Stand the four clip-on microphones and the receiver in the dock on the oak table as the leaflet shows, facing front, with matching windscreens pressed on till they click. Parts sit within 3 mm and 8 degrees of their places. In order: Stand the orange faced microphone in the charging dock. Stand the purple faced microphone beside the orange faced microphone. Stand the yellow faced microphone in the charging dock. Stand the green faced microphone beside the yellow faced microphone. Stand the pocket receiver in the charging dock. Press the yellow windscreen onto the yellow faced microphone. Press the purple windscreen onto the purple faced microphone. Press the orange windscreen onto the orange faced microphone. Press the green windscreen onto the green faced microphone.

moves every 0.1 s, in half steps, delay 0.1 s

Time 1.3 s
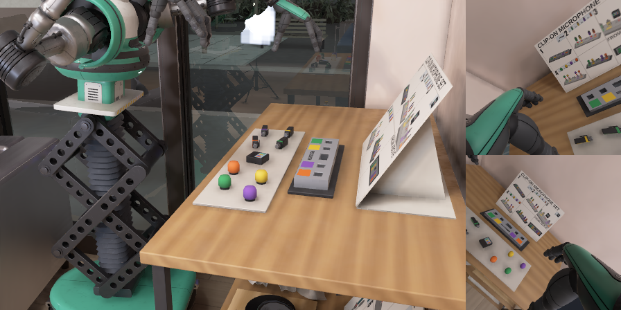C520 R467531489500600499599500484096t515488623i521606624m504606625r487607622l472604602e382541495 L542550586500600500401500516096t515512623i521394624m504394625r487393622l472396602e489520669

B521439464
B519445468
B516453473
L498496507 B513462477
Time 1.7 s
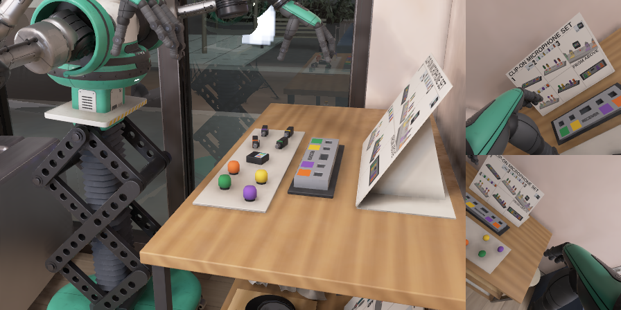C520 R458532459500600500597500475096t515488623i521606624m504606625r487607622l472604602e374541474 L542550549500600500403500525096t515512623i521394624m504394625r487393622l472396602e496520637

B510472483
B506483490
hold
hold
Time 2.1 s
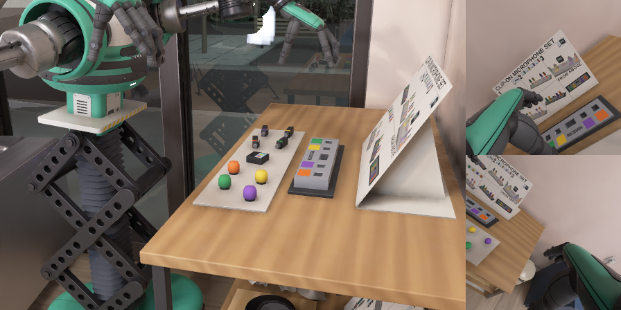C520 R454532449500600500596500472096t515488623i521606624m504606625r487607622l472604602e370541466 L540550535500600500404500528096t515512623i521394624m504394625r487393622l472396602e498520625

hold
hold
hold
hold
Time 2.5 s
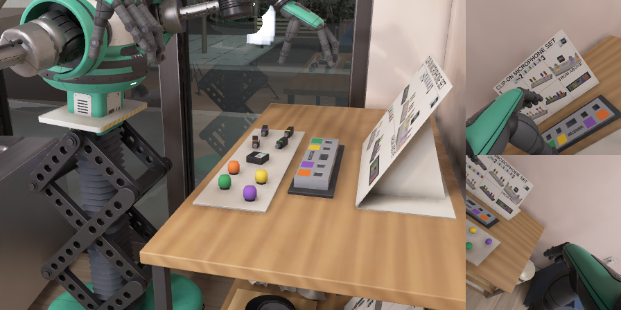C520 R454531450500600499596500472096t515488623i521606624m504606625r487607622l472604602e371541466 L540550537500600500404500528096t515512623i521394624m504394625r487393622l472396602e498520626

Lm500503500
Li498500500m500520498r500513502l500503502
Li496500500m500547483r501546492l502524507
Li495500500m502556459r502561468l506556494
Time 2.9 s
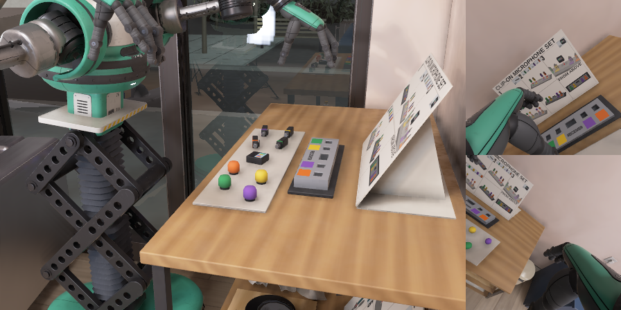C520 R454531450500600499596500472096t515488623i521606624m504606625r487607622l472604602e371541466 L540550537500600500404500528091t515512623i519394624m504417622r488411623l472402606e498520626

Lm502540454r502550450l507561465
Li498500500m502516467r501520456l504538454
Lr501504475l501510464
Lm500500496l500500488
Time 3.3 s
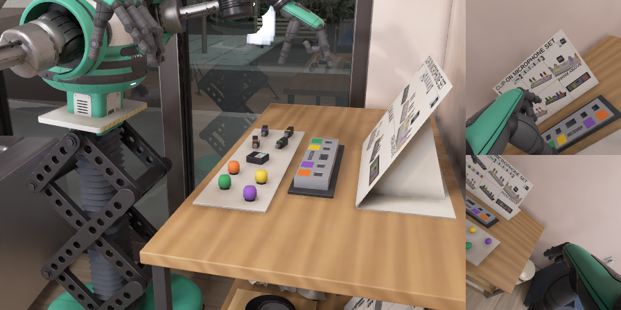C520 R454531450500600499596500472096t515488623i521606624m504606625r487607622l472604602e371541467 L540550537500600500404500528072t515512623i516395624m506457576r489459570l478462565e498520626

Lt500499500i500501500r501501496l501499495
L492506510502500499500t500494501i500507501
L484516523506498498500t500488501i500511501r500500499
L469530540510496499500t500485501i500514501
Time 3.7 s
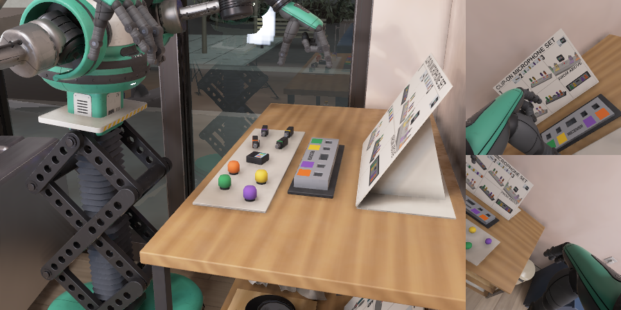C520 R454531450500600499596500472096t515488623i521606624m504606625r487607622l472604602e371541467 L539551539501600501404500527062t515506624i516402625m506456575r490460566l479461560e499520628

L457542553516494498500t500487500i500514500
L451550561524492496500t500488500i500513500
L451556561532490495500t499487500i499512500
L452560559538488496500t500490500i500507500m500500499r500500499l500500499
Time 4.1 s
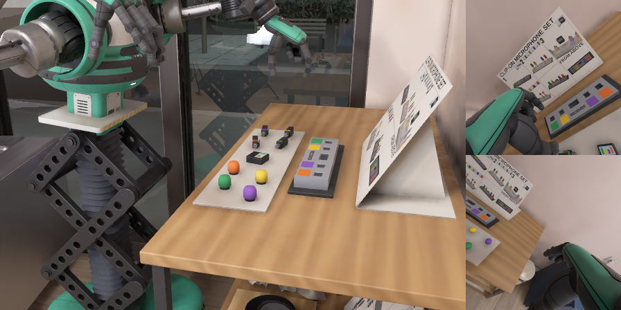C520 R454531450500600499596500472096t515488623i521606624m504606625r487607622l472604602e371541467 L530561551503599516403499522037t515490624i515419625m506456575r490460566l479461560e500521634

L453564555540486495500t500501500i500501500r499500500e496490487
L454570550540486495500t500498500i500501500r499500500e491470474
L457574547540488495500t501491499i501512499r500500499e488468464
L462580544540488495500t500501500i499500500r501500500e487480454
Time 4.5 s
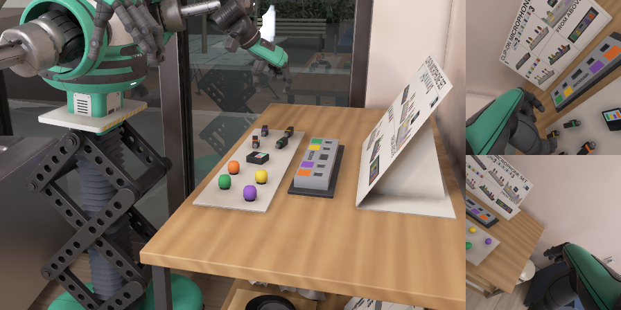C520 R454531450499600499596500472096t515488623i521606624m504606625r487607622l472604602e371541467 L520575562503590542401498513029t515484624i515424625m506456574r489460566l478461559e499517629

L467584538538488494500t500499500i500499500m500500501e488496447
L474590532534488495500r500500501e487506444
L478590527528490496500t500499500i500499500e490524447
L483578519518494497500e495538460
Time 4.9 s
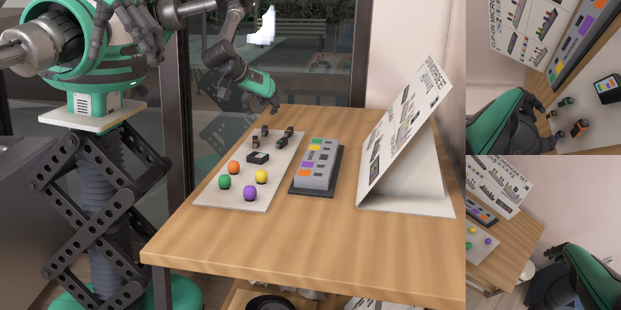C520 R454531450500600499596500472096t515488623i521606624m504606625r487607622l472604602e370541467 L515592570502578563400499504029t515484624i515423625m506456575r490460566l479461559e496518618

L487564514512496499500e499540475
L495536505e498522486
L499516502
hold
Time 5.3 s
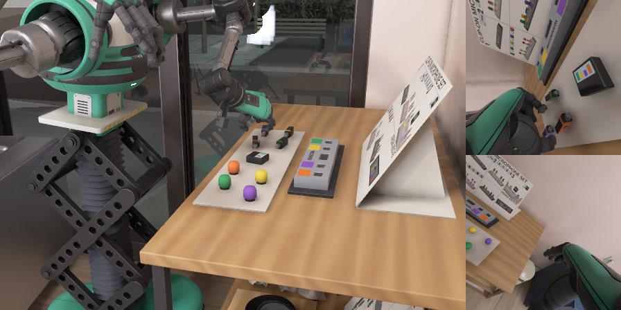C520 R455531450500600499596500472096t515488623i521606624m504606625r487607622l472604602e371541467 L513601572501574567400500502029t515483624i515423625m506456575r490460566l479461559e496524615

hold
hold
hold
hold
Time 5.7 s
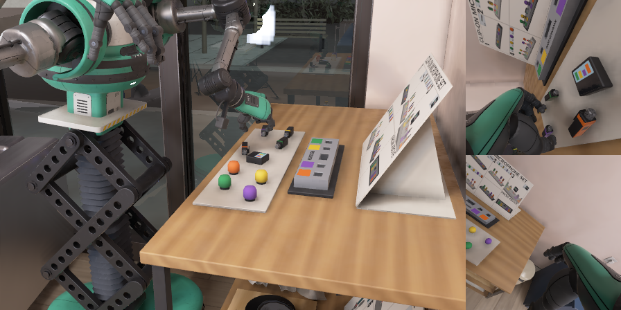C520 R454531450499600499596500472096t515488623i521606624m504606625r487607622l472604602e370541467 L513601572501574567400500502029t515483624i515423625m506456575r490460566l479461559e496524615

hold
L492496486
L481494470e494518479
L473492454e493538473
L469496446e490548470
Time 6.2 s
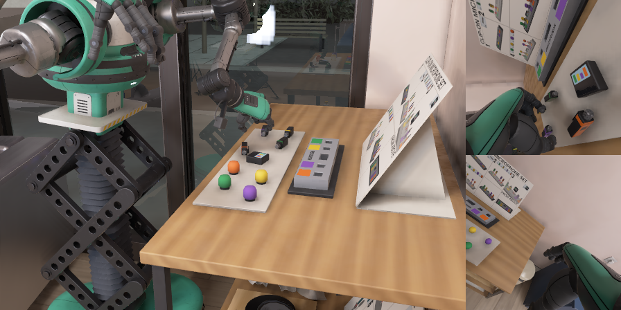C520 R454531450500600499596500472096t515488623i521606624m504606625r487607622l472604602e371541467 L511601568501574567400500502029t515483624i515423625m506456575r490460566l479461559e495528612

L472502450e487550468
L475510461498500501500e488542472
L486508479
hold
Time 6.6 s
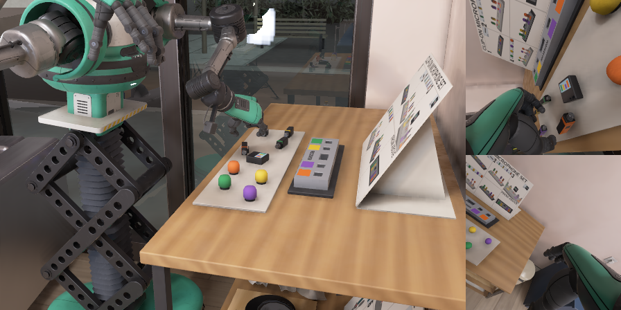C520 R454531450500600499596500472096t515488623i521606624m504606625r487607622l472604602e371542466 L505601559501575567400499502029t515483624i515423625m506456575r490460566l479461559e493535606

L500500500
hold
L500502500t500497500i500502500
L500510500t500495500i500504500
L500520500i500504500e498520499
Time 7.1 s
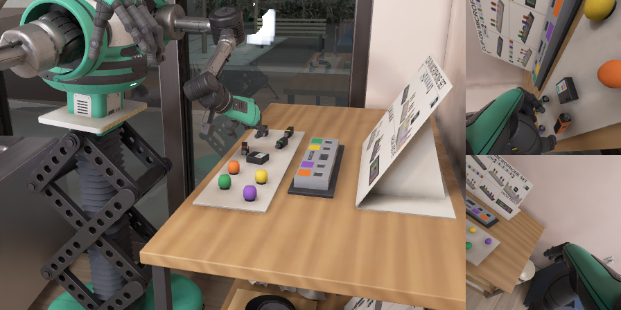C520 R454531450500600499596500472096t515488623i521606624m504606625r487607622l472604602e371542466 L505602558501575566400499502027t515482624i515424625m506456575r490460566l479461559e492536606

L500528500t500496500i500504500e498530501
L500532500501502502500t500496500i500504500e498534501
L498532501t500496500i500504500e498532499
L500524500500500500500t500496500i500504500e496526499
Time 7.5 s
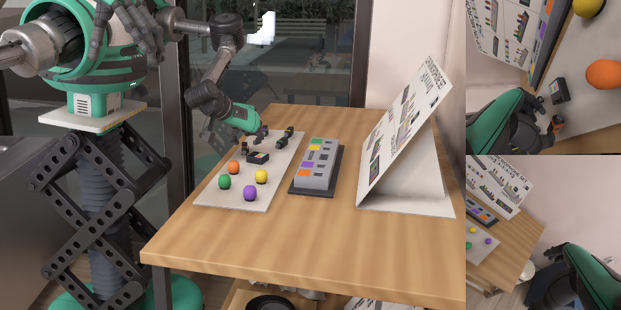C520 R454531450499600499596500472096t515488623i521606624m504606625r487607622l472604602e371541466 L505608558501575567400498503020t515477624i516429625m506456575r490460566l479461559e492542606

L500518500t500496500i500504500e496518499
L498512501t499496500i499504500e498512499
Lt499496500i499504500e500508500
Lt500496500i500505500
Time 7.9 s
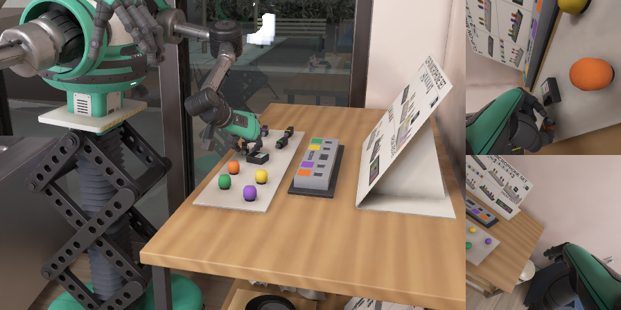C520 R454531450499600499596500472096t515488623i521606624m504606625r487607622l472604602e371541467 L505611558501574567400499503013t515472624i515433625m506456575r490460566l479461559e491545606

Lt500496500i500505500
L500500500t500496500i500505500
Lt500499500i500502500
Lt501494498i501506498m500500499r500500499
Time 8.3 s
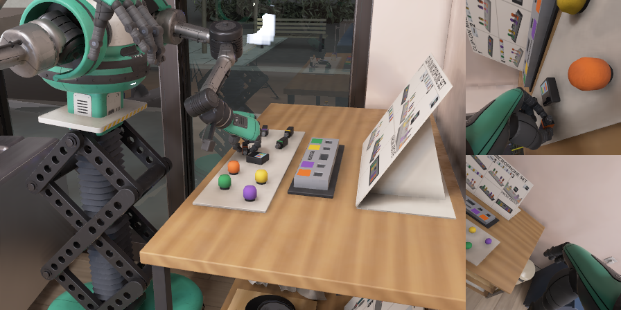C520 R454531450500600499596500472096t515488623i521606624m504606625r487607622l472604602e371541467 L505611558501575567400499503008t515470625i515437626m506456575r490460566l479461559e491545606

L500498500t501489496i502511496m500500497r500500497l501500497
L503486497t501486495i502514495
L506470492496500501500m500500497r500500497
L516458481488500503500t502486496m500500497r500500497l501500498e507484511
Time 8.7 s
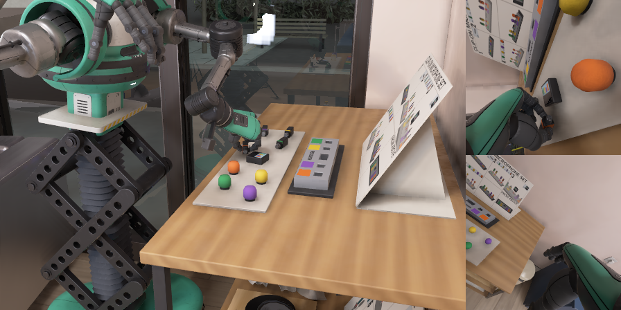C520 R454531450499600499596500472096t515488623i521606624m504606625r487607622l472604602e371541467 L505609557501575566400498503006t515468624i515438625m506456572r490460563l479461557e492543606

L526454472479502506500m500500497l501500498e511494518
L532458466471502508500m500500497r500500497l500500498e513496525
L536464463465502510500t501486496m500500497r500500497l500500498e516490529
L539470460461502511500e516472527
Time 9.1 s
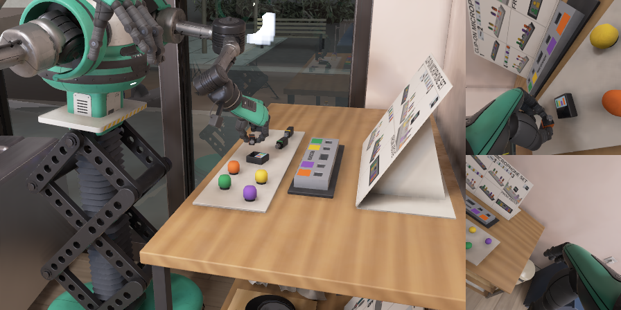C520 R454531450500600499596500472096t515488623i521606624m504606625r487607622l472604602e370541467 L511601550497586551400494505007t515468624i515438625m506456568r490460560l479461554e494542610

L538474458460502511500m500500497r500499498l500499498e515472525
L538476456460500511500
L538480456460500511500m500500497r500499498
L540482456459502509500
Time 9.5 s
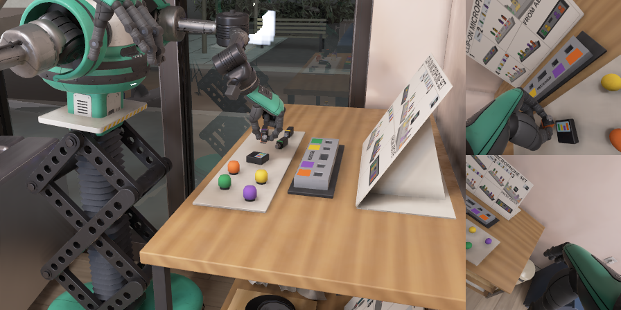C520 R454531450500600499596500472096t515488623i521606624m504606625r487607622l472604602e371541466 L519596540490596526401488508007t515468624i515438625m506456565r490460558l479460552e497538615

L540486458459502509500m500499498r499499499l500499499
L540490458460502511500
L542492455460502511500
L542494455460502511500r500498499l500499499
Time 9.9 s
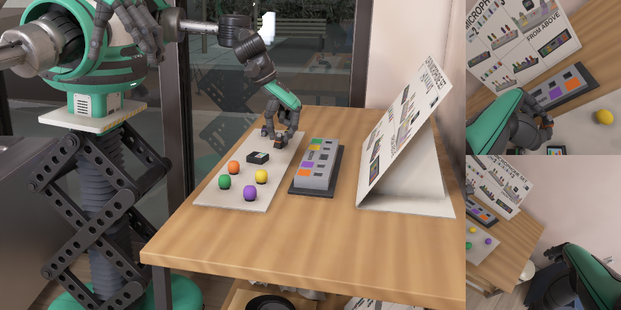C520 R454531450500600499596500472096t515488623i521606624m504606625r487607622l472604602e371541466 L527594530483599498402484513007t515468624i515438625m506455563r490459557l478459551e498540619

L542496455460500511500
L540498456458500512500
L539500454458502512500
L542502455460502511500
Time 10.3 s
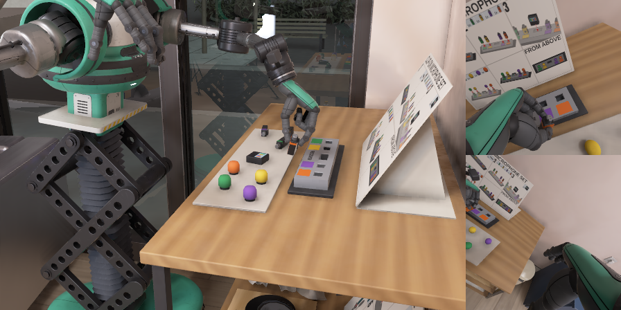C520 R454531450500600499596500472096t515488623i521606624m504606625r487607622l472604602e371541466 L535593520476593471404481519007t515468624i515438625m506455563r490457556l478458551e498545621

L541506453460500511500
L539508454461500509500
L537512453463502508500
L534514457473502507500
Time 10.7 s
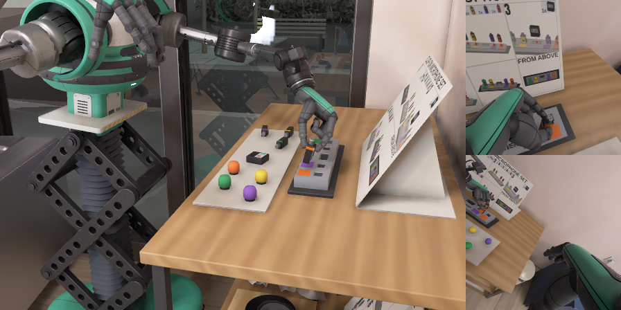C520 R454531450500600499596500472096t515488623i521606624m504606625r487607622l472604602e371541466 L543593510469580449405480526007t515468624i515438625m506455563r490457556l478458551e495551617

L525518464481500505500
L515512479
hold
L499500498
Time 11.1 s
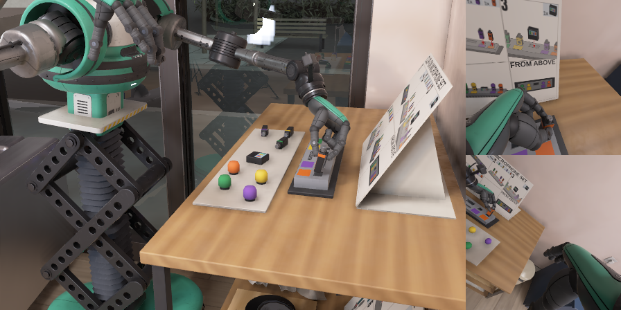C520 R454531450500600499596500472096t515488623i521606624m504606625r487607622l472604602e371541466 L547596505467575442406480528007t515468624i515438625m506455563r490457556l478458551e493552611

hold
hold
L501502502
L500504506499500498500
L500504506501500498500
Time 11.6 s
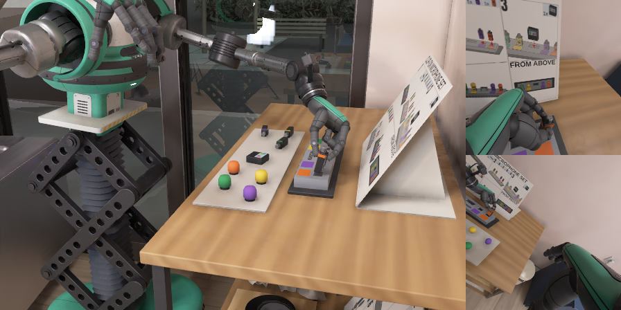C520 R454531450500600499596500472096t515488623i521606624m504606625r487607622l472604602e371541466 L547596505468575442406481527007t515468624i515438625m506455563r490457556l478458551e493553612

L500504506501500498500
L499502504
L501504504499500498500
L501504502
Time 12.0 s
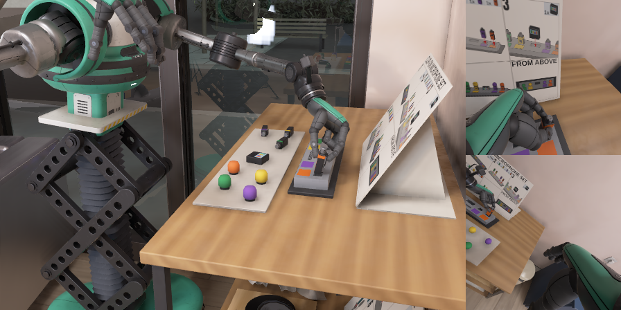C520 R454531450500600499596500472096t515488623i521606624m504606625r487607622l472604602e371541466 L547597506469576442406482527007t515468624i515438625m506455563r490457556l478458551e493553613

L500506500
L501504498
L502502493e497488490
L501502498495498495500e507490511
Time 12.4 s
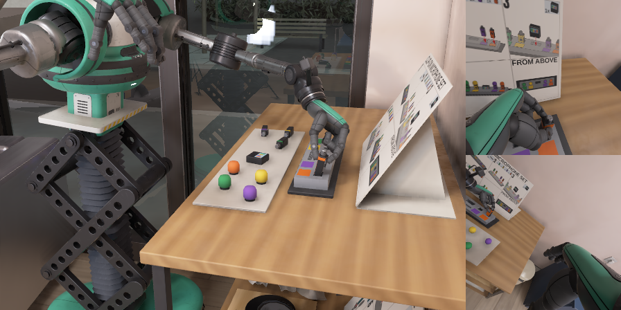C520 R454531450500600499596500472096t515488623i521606624m504606625r487607622l472604602e371541466 L547598506469576442405482527007t515468624i515438625m506455563r490457556l478458551e493553612

L497502505489498489500
L495508512484498486500
L493506512481498484500
L494506508
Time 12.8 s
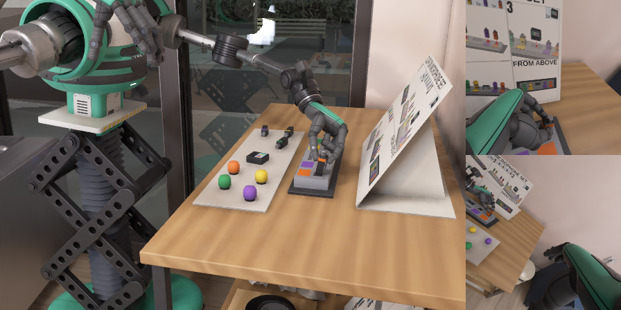C520 R454531450500600499596500472096t515488623i521606624m504606625r487607622l472604602e371541466 L547599506476573436404492527007t515468624i515438625m506455563r490457556l478458551e495555620

L497502503493500496500
hold
hold
L499506504495500497500
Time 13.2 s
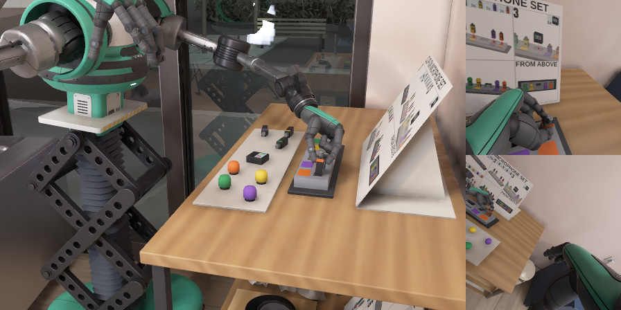C520 R454531450500600499596500472096t515488623i521606624m504606625r487607622l472604602e371541466 L546599507478570432404496527007t515468624i515438625m506455563r490457556l478458551e495556622

L498516507492500494500
L497522505492500494500
L498518501495500495500
L500510500
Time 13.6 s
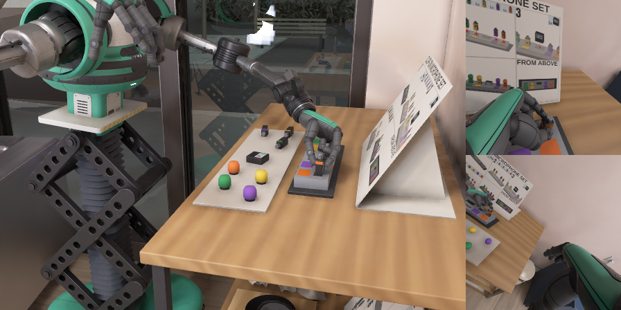C520 R454531450500600499596500472096t515488623i521606624m504606625r487607622l472604602e371541466 L546602508480568429404501528007t515468624i515438625m506455563r490457556l478458551e495560624

hold
hold
hold
L500500500t500493498i501507498
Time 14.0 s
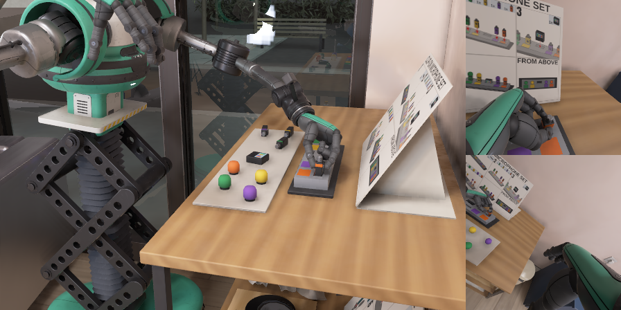C520 R454531450500600499596500472096t515488623i521606624m504606625r487607622l472604602e371541466 L546603508481568429404502528007t515468624i515438625m506455563r490457556l478458551e495560624

L500498500t499500500i500500501
L500496500t500501500i500499500
L500494500t500502500i500499500
L500488500t500502500i500498499
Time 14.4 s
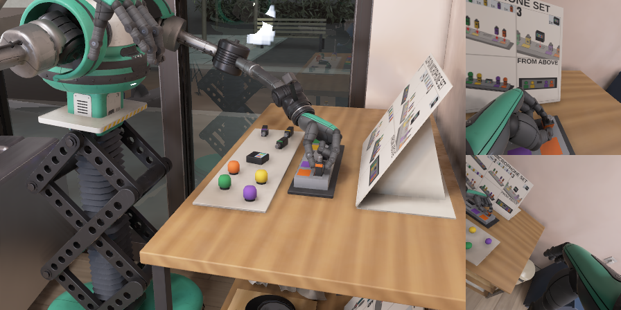C520 R454531450500600499596500472096t515488623i521606624m504606625r487607622l472604602e371541466 L546603508481568429404501528010t515470624i515437626m506455563r490457556l478458551e495560625

L499478502t500502500i500497500
L495472518506500498500t500508500i500492500m500502503r500501504l500502503
L489472536513498496500t500512500i500488500m500501504
L484478556525498493500m500502508r500502507l501502506
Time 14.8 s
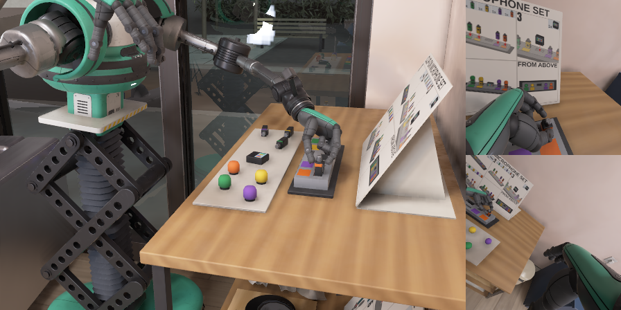C520 R454531450500600499596500472096t515488623i521606624m504606625r487607622l472604602e371541466 L545598510481570431404501527017t515475624i515431625m506456565r490458558l478459552e497557629

L479486568535498492500m500501507l501500504
L477492575542498493500m500500506r500499503l501500502
L475496575542498493500r500500502l500500502
L476498577542498493500m500499502r500500502
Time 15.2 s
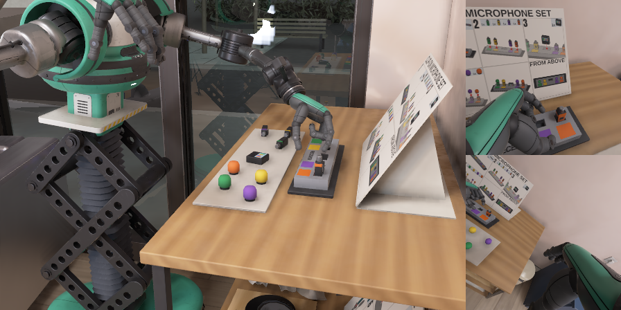C520 R454531450500600499596500472096t515488623i521606624m504606625r487607622l472604602e371541466 L541597524487585449403500525028t515483624i515423625m506457573r490459563l479460557e499551638

L478498577542498493500
L477498575542498493500l500500501
L475498575543498492500r500501501
L475502575543498492500l501500501
